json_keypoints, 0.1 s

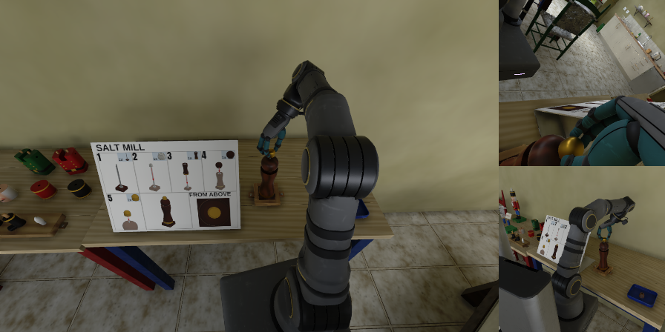R 427 -25 1031, 0 0 -100, -33 94 0, 18, tips 13 24 104, 20 55 105, 5 54 105. Base. Camera 17 140 1446, 65 -16 -74, -23 -97 0
{"arm": {"points": [426.7, -24.1, 1150.8, 433.0, -42.5, 1030.9, 420.4, -6.7, 1030.7], "thumb": [13.0, 23.9, 104.3], "index": [20.0, 54.9, 105.2], "middle": [5.1, 54.0, 104.7]}, "base": [0.0, 0.0, 0.000]}

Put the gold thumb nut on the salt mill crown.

{"arm": {"points": [426.3, -23.7, 1143.5, 430.3, -35.3, 1023.6, 422.6, -13.2, 1023.5], "thumb": [13.9, 37.1, 100.2], "index": [18.9, 47.9, 103.2], "middle": [5.1, 48.0, 103.7]}, "base": [0.1, -0.2, 0.000]}
